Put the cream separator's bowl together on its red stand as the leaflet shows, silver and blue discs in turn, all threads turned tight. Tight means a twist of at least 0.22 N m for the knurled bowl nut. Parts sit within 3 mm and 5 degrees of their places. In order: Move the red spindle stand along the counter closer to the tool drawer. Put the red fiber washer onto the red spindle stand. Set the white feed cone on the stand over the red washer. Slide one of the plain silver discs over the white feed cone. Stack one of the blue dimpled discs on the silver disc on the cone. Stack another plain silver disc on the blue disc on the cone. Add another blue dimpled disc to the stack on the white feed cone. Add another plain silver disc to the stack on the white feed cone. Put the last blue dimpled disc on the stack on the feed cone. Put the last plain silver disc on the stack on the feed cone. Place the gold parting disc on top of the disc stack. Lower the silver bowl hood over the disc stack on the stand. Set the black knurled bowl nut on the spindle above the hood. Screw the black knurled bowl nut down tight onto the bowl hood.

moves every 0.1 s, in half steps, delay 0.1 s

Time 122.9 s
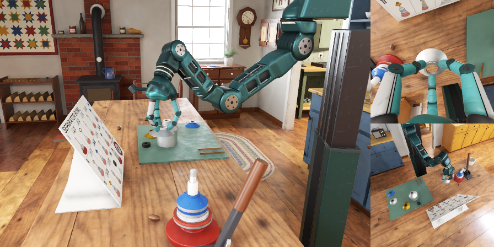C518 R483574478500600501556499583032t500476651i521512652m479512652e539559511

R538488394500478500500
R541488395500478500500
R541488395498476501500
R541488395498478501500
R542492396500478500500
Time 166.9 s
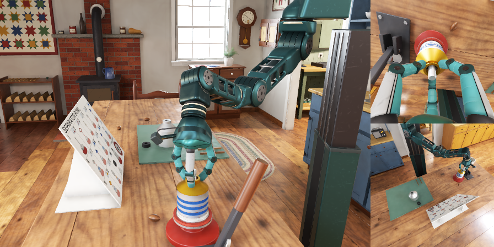C518 R506588418501600503516497599031t500476652i521512652m479512652e552545480

Ri486490493m513491493
Ri486490493m513491493
Ri486490493m513491493
Rt500509497i490492495m510493496
Rt500503499i496497499m503498499
Rt500499500i501500500m499500500
Rt500499500i501501500m499501500
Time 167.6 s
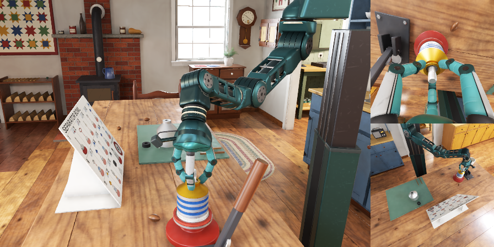C518 R506589417501600503516497599032t500476652i521512652m479512652e552546480

Rt500498500i502501500m498501500
Rt500498500i502501500m498501500
Rt500494500i505503500m495503500
Rt500489500i509505500m491505500
Rt500485500i513508500m487508500
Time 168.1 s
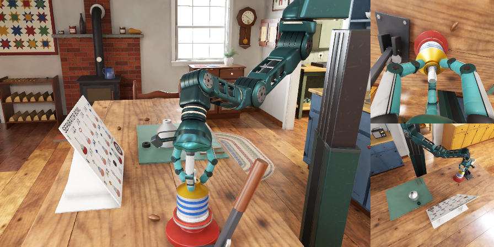C518 R506589417501600503516497599039t500472652i524514653m476514652e552546480

Rt500483500i515509500m484509500
Rt500482500i516509500m483510500
Rt500482500i517510500m483510500
Rt500482500i517510500m484509500
Rt500482500i517510500m484509500
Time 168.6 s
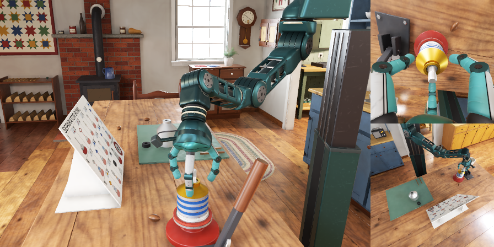C518 R506589417501600503516497599089t500446653i545526653m454527653e552546480

Rt500486500i516509500m484509500
Rt500487500i513507499m487507499
Rt500490499
hold
Rt500497500
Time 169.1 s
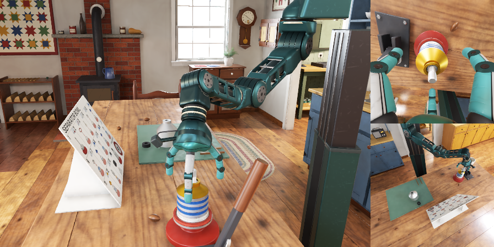C518 R506589417501600503516497599139t500423653i567539653m433539652e552546480

Rt500500501
Rt500501500
Rt500501500
hold
R500498500
R500494500
R500476500
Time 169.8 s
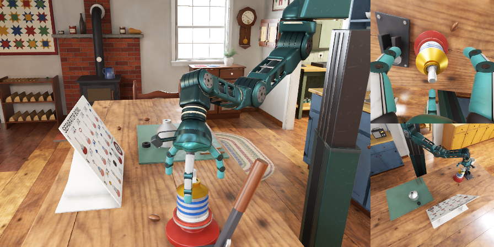C518 R506589417501600503516497599141t500421653i568539652m432539652e552546480

R501458506
R495452533499506498500
R490460566499512498500
R483474595500516500500
R481486611500516500500
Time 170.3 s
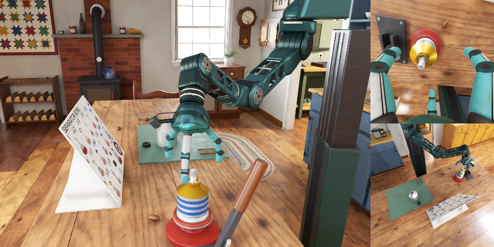C518 R504579426501600502521498598141t500421653i568539652m432539652e550548483

R482494617500518500500
R481496615502520499500
R481498615502522499500
R481500615501522497500
R482504617501524497500
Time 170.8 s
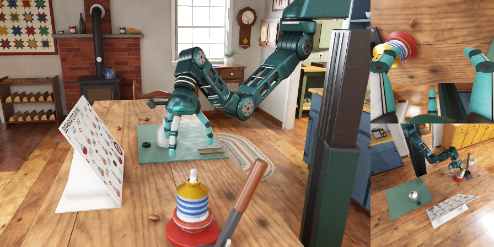C518 R499578456501600501538499592141t500421653i568539652m432539652e548562498

R482506617502524499500
R481506615500526500500
R483508615500526500500
R482510613502526499500
R482514613502526499500
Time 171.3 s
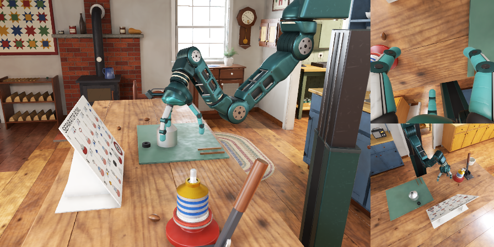C518 R495579484501600500556500583141t500421653i568539652m432539652e546570515

R480514614500528500500
R482516613500528500500
R482516613502528499500
R482516613502528499500
R481516611501528502500
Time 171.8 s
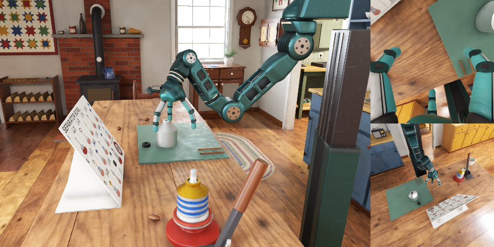C518 R490583514501600500575499566141t500421653i568539652m432539652e546574531

R482518613501528502500
R481520611500528500500
R481520611500528500500
R482520613503528501500
R482520613503526501500
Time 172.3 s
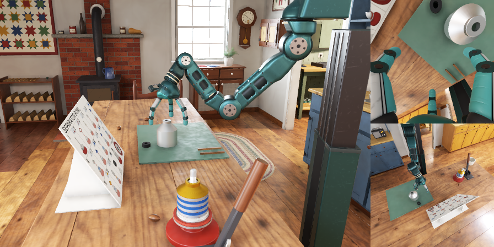C518 R485588546501600499591500542141t500421653i568539652m432539652e548576546

R483520606501524502500
R484520597501522502500
R488516577501518502500
R492510556500512500500
R495506528502506499500
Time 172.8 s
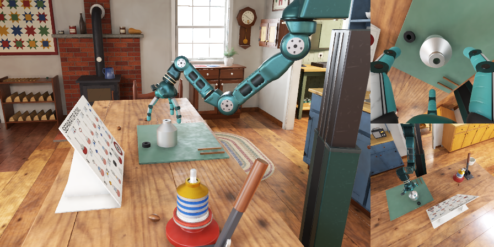C518 R481593571500600499597500524141t500421653i568539652m432539652e549574558

R498502510
hold
R501500497501500502500
hold
R500500500
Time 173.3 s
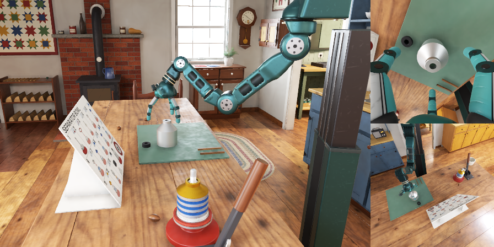C518 R481594573500600500598500522141t500421653i568539652m432539652e548574559

hold
hold
hold
R502524499t500506500i495497500m506497500
R504548500t500511500i490494500m511494500
R504566500t500511500i489494500m511494500
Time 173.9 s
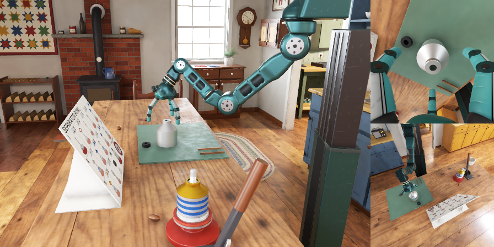C518 R481597573500600500598500522134t500424653i566538652m435538652e549574559

R500566500t500508500i490494500m511494500
R500552500t500505500i489494500m511494500
R500534500t500505500i489494500m511494500
R500518500t500506500i489494500m511494500
Rt500508500i491495500m505497500
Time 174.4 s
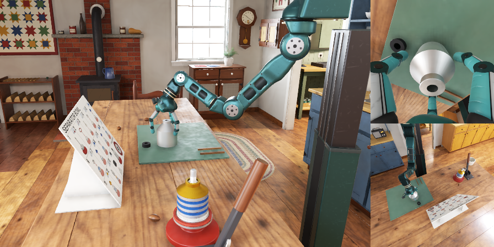C518 R481609573500600500598500522103t500436653i550529652m450529652e554579557

Rt500509500i499500500m500500501
Rt500509500i501500500
Rt500509500
Rt500501500i491495500m509495499
R501496497t500512498i475486495m524486495
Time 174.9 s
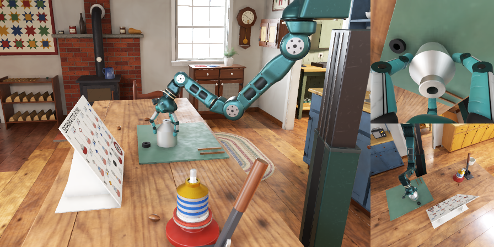C518 R481610573500600500598500522092t500447653i547527652m452527653e555580557

R502482490500498500500t500523496i462478489m537479489
R501464478500494500500t500527494i461478486m538478487
R501450454500488500500i462478487
R504444429500484500500m537479488
R505444412500482500500t500524495i463479488m536480488
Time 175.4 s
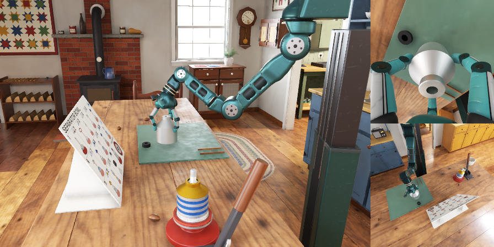C518 R481604568500600500596500526087t500448652i545526652m455526652e553579555

R506446404500478500500i464480489m535480489
R507450401499476498500
R506452399499476498500t500523496m534481490
R506456399500476500500
R505458397500476500500
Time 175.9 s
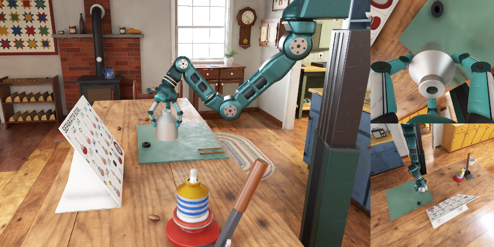C518 R482591543500600500590500545087t500448652i545526652m455526652e548576545

R507458396500476500500i465480489m534481490
R508458398499476498500m534481490
R509460396497476499500m534481490
R510462397497476499500m534481490
R511464397500474500500
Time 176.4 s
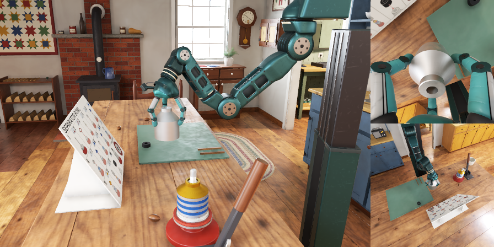C518 R484580513500600500576500565087t500448652i545526652m455526652e543571532

R514464398500474500500
R518466396498476501500
R517466394498476501500m534482490
R520468395500476500500m534482490
R520468395500478500500t500522496m534482490
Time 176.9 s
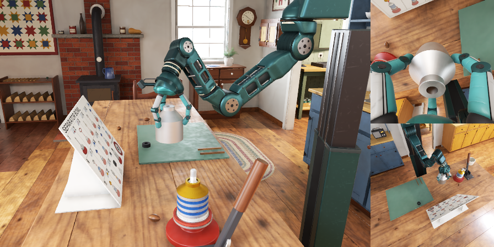C518 R488572489500600500561500579087t500448652i545526652m455526652e540564517

R522470396498478501500m534482490
R524472396498478501500m534482490
R527474397498478501500m534482490
R528476396498478501500m535482490
R530478395500478500500m535482490
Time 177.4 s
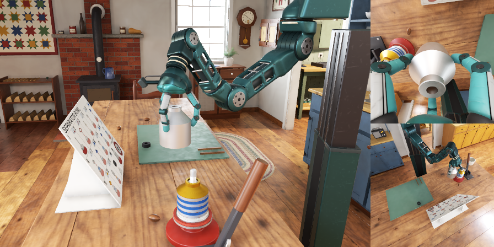C518 R494564458500600500542500591087t500448652i545526652m455526652e541554500

R529480398500478500500m535482490
R530480395498480501500m535482490
R531484397498482501500m535482490
R529490402498482501500m535482490
R524498411498484501500m535482490
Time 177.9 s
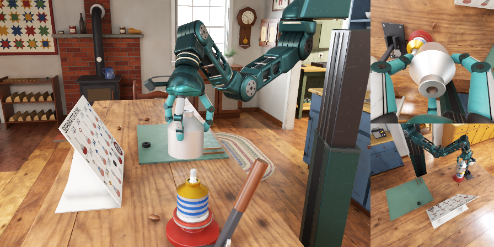C518 R501560433501600501526499597087t500448652i545526652m455526652e545542485

R519510433498488501500m535482490
R512518458498492501500m535482490
R505514481m535482490
R500504496m535482490
Rm535483490
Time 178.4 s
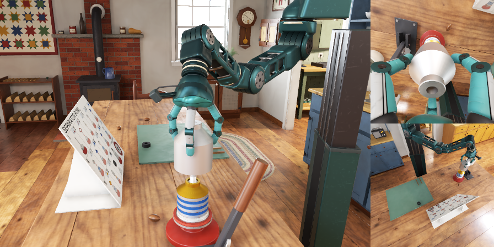C518 R506563417500600500516500599087t500448652i545526652m455526652e549535478

Rm535483490
Rm535483490
Rm535483490
R501508502m535483490
R501526502m535483490
R501546502m535483490
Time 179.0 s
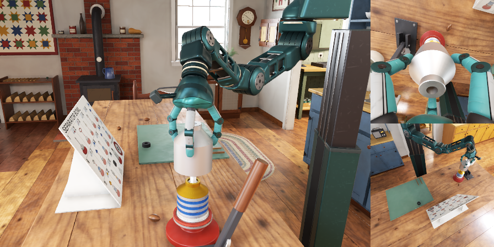C518 R506565417500600500516500599087t500448652i545526652m455526652e549536478

R500558500m535483490
R500566500m535483490
R501570502m535483490
R501568502m535483490
R501560502m535483490
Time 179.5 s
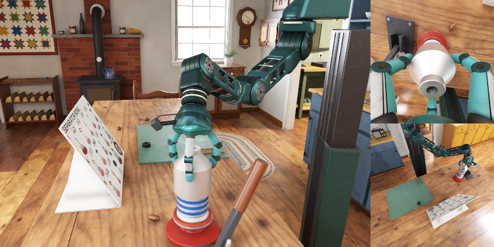C518 R506580417500600500516500599087t500448652i545526652m455526652e551544480

R501546502m535483490
R503534501m535483490
R500524500m535483490
R500522500m535483490
R500524500501500502500m535483490
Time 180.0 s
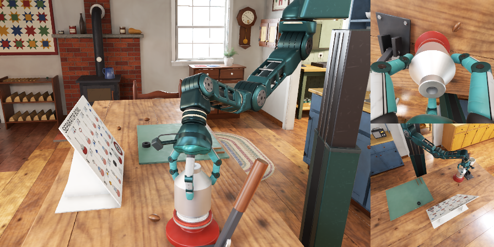C518 R506592417500600500516500599087t500448652i545526652m455526652e553549482

R500522500m535483490
R500516500m535483490
R500506500m535483490
Rm535483490
Rm535483490
